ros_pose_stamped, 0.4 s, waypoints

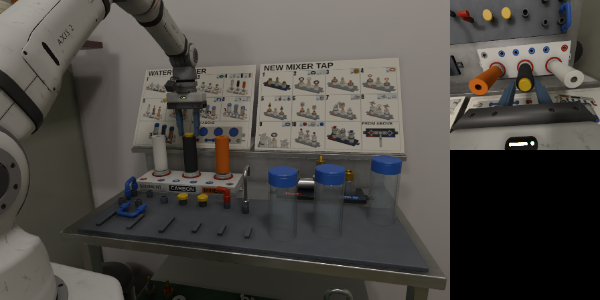R 715 73 171, 0 0 -100, -8 100 0, 40. Camera -92 -338 343, 91 33 -25, 33 -94 -4
pose: {position: {x: 0.7154, y: 0.0732, z: 0.1705}, orientation: {x: -0.041, y: 0.999, z: 0.002, w: 0.003}}
gripper: {position: 0.0404}

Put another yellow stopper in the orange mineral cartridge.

pose: {position: {x: 0.7025, y: 0.0649, z: 0.1914}, orientation: {x: -0.041, y: 0.999, z: 0.001, w: 0.000}}
